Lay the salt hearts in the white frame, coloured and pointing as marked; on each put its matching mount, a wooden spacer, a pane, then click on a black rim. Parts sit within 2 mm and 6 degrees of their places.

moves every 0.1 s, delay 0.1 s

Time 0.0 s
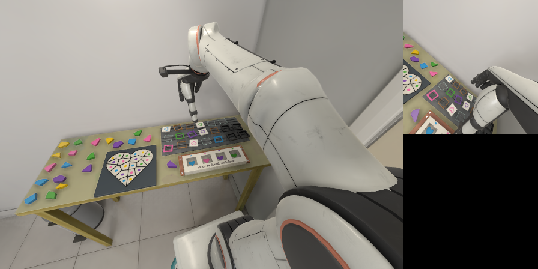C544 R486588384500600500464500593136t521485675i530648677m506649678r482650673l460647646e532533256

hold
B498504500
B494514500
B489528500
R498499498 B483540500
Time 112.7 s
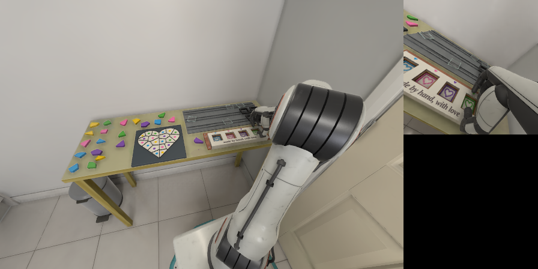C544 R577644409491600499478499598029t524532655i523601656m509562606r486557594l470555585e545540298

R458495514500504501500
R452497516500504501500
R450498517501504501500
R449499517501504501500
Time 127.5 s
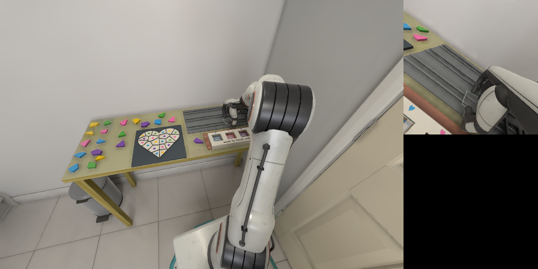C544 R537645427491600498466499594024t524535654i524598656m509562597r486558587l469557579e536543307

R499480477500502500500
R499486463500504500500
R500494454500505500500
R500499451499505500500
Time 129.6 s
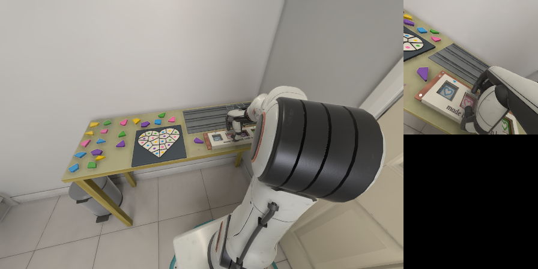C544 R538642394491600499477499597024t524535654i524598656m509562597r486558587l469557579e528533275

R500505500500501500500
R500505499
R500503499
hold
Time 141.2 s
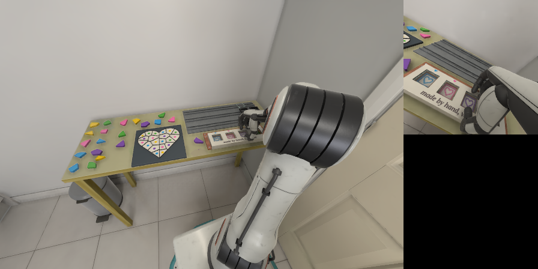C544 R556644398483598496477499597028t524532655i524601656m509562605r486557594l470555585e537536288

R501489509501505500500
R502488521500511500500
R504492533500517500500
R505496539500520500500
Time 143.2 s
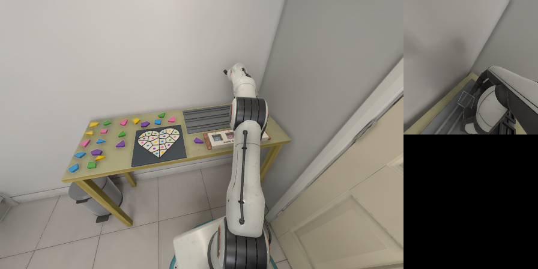C544 R565641472492598515589500546028t524532655i524601656m509562605r486557594l470555585e534568338

R501507503
hold
hold
hold
hold
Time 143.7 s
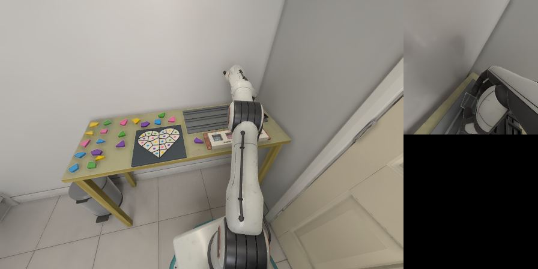C544 R565644474493598516590499544028t524532655i524601656m509562605r486557594l470555585e533573341

R500499499
hold
R500499498
hold
R500498499
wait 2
R500502499
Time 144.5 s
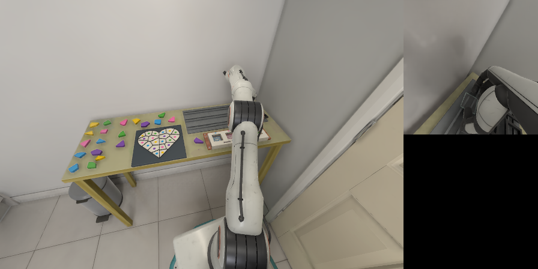C544 R565644474493598516590499544028t524532655i524601656m509562605r486557594l470555585e533573341

R500505499
R500507498
R500505498
R500502499
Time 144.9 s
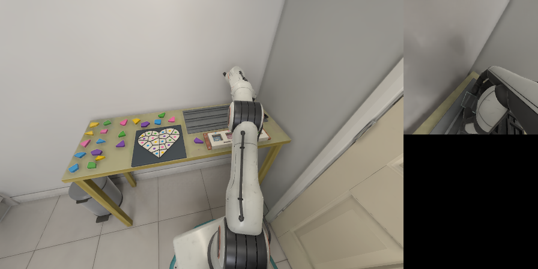C544 R565646474493598516590499544028t524532655i524601656m509562605r486557594l470555585e533573341

hold
hold
Rt500504500i499499500
Rt501508500i500495500
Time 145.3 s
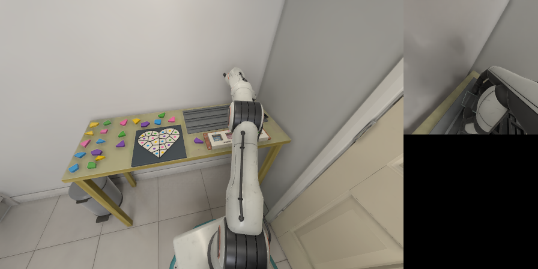C544 R566647474493598516590499544028t524532655i524601656m509562605r486557594l470555585e533573341

hold
Rt500500499i500499500
Rt500501498i501497498m500500499r500500498l500500498
Rm500500496r500500496l500500496
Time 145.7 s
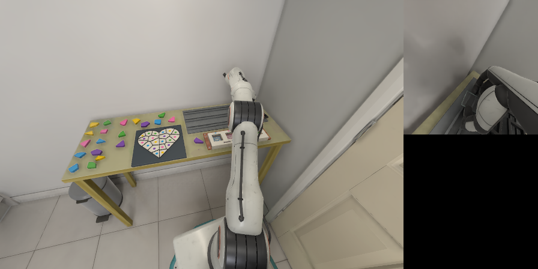C544 R566647474493598516590499544024t524536655i523599657m509562605r486557594l470555585e533573341

Rt500503499m500500495r500500496
Rm500500496r500500496l501501497
Rm500500496r500501497l501501497
Rr500501497
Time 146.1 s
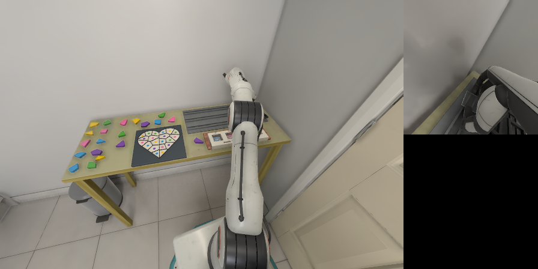C544 R566647474493598516590499544024t524535655i524599656m509562599r486557589l470556580e533573341

R500494498
R500486497500499500500
R502481488500493500500
R503481475500486500500
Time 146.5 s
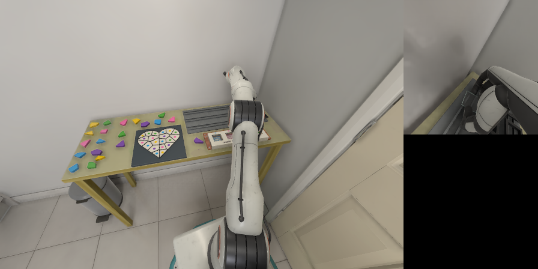C544 R566644473493598516589499545024t524535655i524599656m509562597r486558587l470557578e533572341

R505485462500481500500
R505492456500478500500
R506496455500477501500
R505498459500478501500
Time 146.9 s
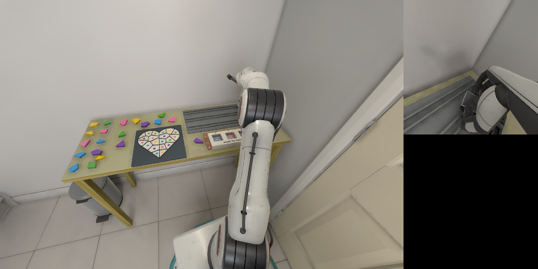C544 R568639457489599513572498569024t524535655i524599656m509562597r486558587l470557578e536555325

R505499461500479501500
R505500463499480501500
R505499465499482501500
R504498467500483501500
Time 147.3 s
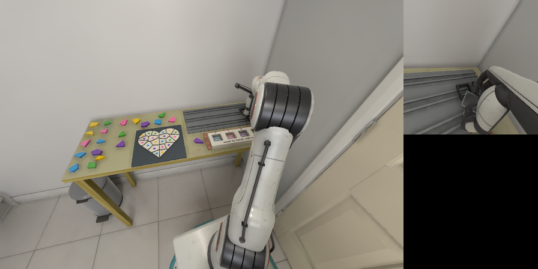C544 R570639441486599509548499588024t524535655i524599656m509562597r486558587l470557578e539545311

R504499466500482501500
R505499465499481501500
R505499465499481501500
R505499463499479501500
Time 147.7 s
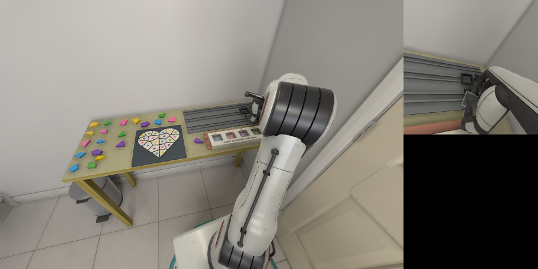C544 R572639426484599505522498597024t524535655i524599656m509562597r486558587l470557578e541541302

R504500459499477501500
R504500458499477502500
R504501463499480502500
R503503472499484501500
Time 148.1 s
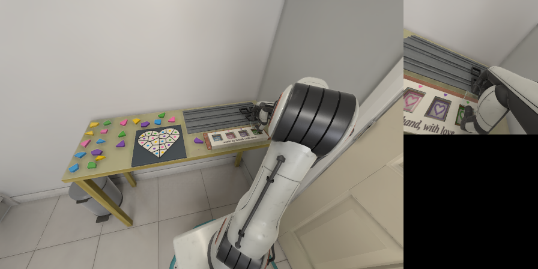C544 R574639409484599500490498600024t524535655i524599656m509562597r486558587l470557578e543539295

R501506483499490501500
R501506491499495501500
hold
R500500499499499501500
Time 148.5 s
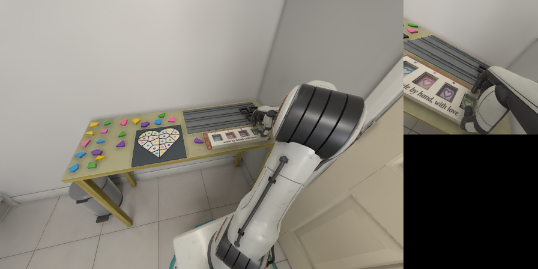C544 R575641403483599498478498598024t524535655i524599656m509562597r486558587l470557578e544539294

hold
hold
R499504498
R498507498
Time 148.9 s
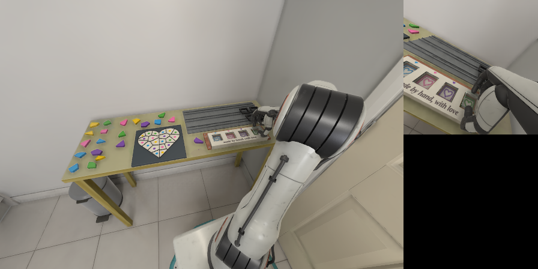C544 R575642403483598497477499597024t524535655i524599656m509562597r486558587l470557578e545539295

R499506498
hold
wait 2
R499498500
hold
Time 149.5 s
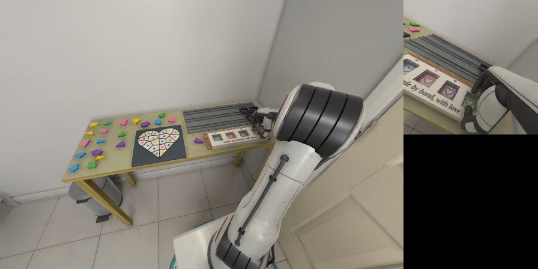C544 R575644402483598497477499597024t524535655i524599656m509562597r486558587l470557578e545539295

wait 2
Rt500501500i500499500
Rt500499500i500499500
Ri500501500
Rt500498500i500502500
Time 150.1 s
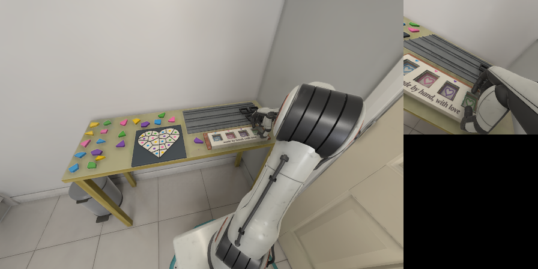C544 R575644402483598497477499597024t524535655i524599656m509562597r486558587l470557578e545539295

Rt500497500m500500502r500500502l500500502
Rm500500505r500500503
Rm500500506l500499503
Rm500500505r500500503l501499503
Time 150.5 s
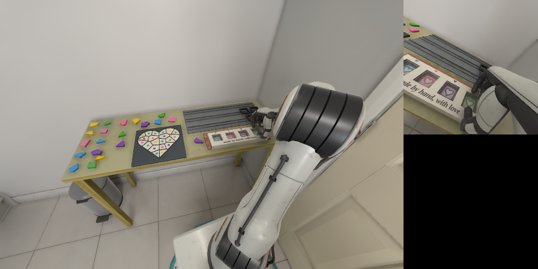C544 R575644402483598497477499597028t524532655i524601656m509562601r486558589l470556580e545539295

Ri499500500r500500503l500500502
Rt499500500r500500503l500500503
Rm500500501r500499502
hold
hold
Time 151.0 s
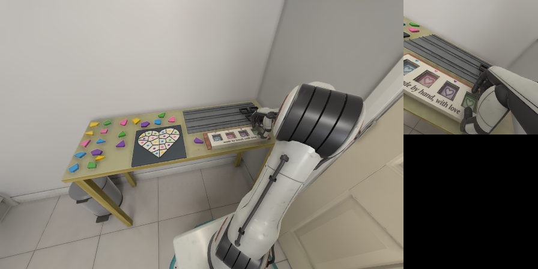C544 R575644402483598497477499597028t523532655i523601656m509561605r486557593l469556585e545539295

R500496500
R500491500
R500485502
R500481506
R500482510
